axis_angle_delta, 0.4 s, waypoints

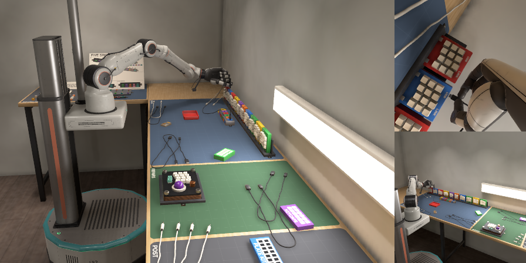R 860 397 136, 72 -67 -19, 67 74 -7, 0, tips 26 52 155, 26 77 157, 9 64 88, -14 62 79, -31 60 71. Base. Camera 351 -1863 659, 12 93 -35, 99 -12 1

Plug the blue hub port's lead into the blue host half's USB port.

position: -0.1 -0.1 -0.1; rotation: 0.19 0.98 0.00 0.3; gripper: 0.0; thumb: 0.2 1.8 -1.2; index: 0.1 -0.9 -0.3; middle: 0.0 0.0 -0.1; ring: 0.0 0.0 0.0; little: 0.0 0.0 0.0
base: 0.0 0.0 0.0
